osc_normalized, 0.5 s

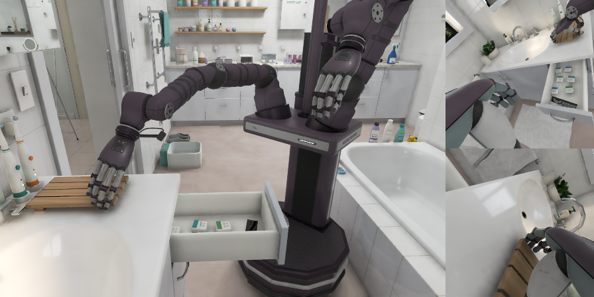R 900 -109 152, 27 -27 -93, 70 71 0, 114, tips 14 -39 129, 21 122 134, 4 122 134, -13 119 130, -29 119 113. L 470 290 373, 0 0 -100, -100 0 0, 114, tips 15 24 137, 21 -109 141, 4 -109 141, -13 -110 136, -28 -111 118. Camera 1197 576 564, -68 -62 -39, -67 74 0

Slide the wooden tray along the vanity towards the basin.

[-0.124, 0.120, 0.007, 0.000, 0.000, 0.000, -1.00, 0.002, 0.071, 0.029, -0.002, -0.072, 0.028, -0.007, -0.056, 0.019, 0.002, -0.007, 0.002, -0.002, -0.025, 0.011, 0.002, -0.005, 0.000, 0.000, 0.000, 0.000, -1.00, 0.000, 0.000, 0.000, 0.000, 0.000, 0.000, 0.000, 0.000, 0.000, 0.000, 0.000, 0.000, 0.000, 0.000, 0.000]
